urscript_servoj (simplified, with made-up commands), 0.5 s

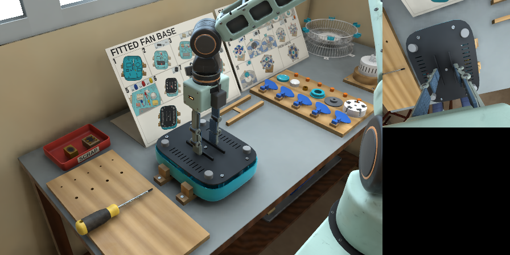R joints 58 55 63 112 -62 56 40, 476 -88 879, 0 -1 -100, -5 -100 0, 45. Torso joints 371. Base. Camera -25 461 1469, 57 -57 -59, -71 -70 -1
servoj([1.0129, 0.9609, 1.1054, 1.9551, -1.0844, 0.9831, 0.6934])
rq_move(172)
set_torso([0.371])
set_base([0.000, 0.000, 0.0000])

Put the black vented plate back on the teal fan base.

servoj([1.0095, 0.9628, 1.1011, 1.9526, -1.0860, 0.9806, 0.6932])
rq_move(188)
